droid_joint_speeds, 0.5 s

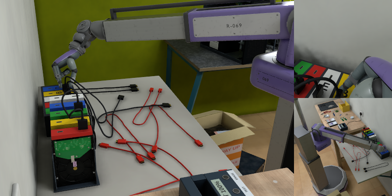R joints 61 80 296 49 -77 -44, 559 -584 110, 15 53 -84, 96 -28 0, 1, tips 16 32 122, 15 65 123, 7 33 70, -8 29 63, -17 31 56. Torso joints 705. Base. Camera 971 518 604, -52 -74 -43, -82 57 2

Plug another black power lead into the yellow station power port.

[-0.03, 0.02, -0.026, -0.13, 0.14, -0.07, 1.00, -0.004, -0.016, 0.012, -0.004, 0.018, 0.010, 0.000, 0.000, 0.000, 0.000, 0.000, 0.000, 0.000, 0.000, 0.000, 0.000, 0.000, 0.000, 0.000]
